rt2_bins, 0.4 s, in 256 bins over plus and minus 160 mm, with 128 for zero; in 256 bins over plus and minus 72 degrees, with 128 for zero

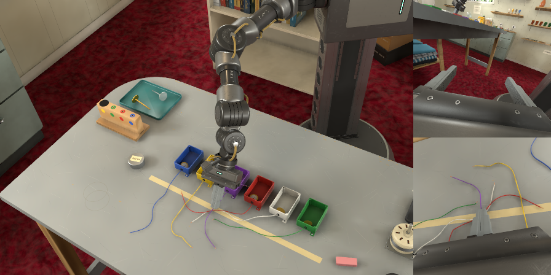R 693 -627 878, 50 -31 -81, -55 -84 -2, 0. L 474 137 744, -14 -98 -13, -99 14 -3, 110. Camera 1514 -609 2062, -68 -2 -73, 7 99 -8

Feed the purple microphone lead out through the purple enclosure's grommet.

0 134 123 129 126 126 129 254 128 128 128 128 128 128 0
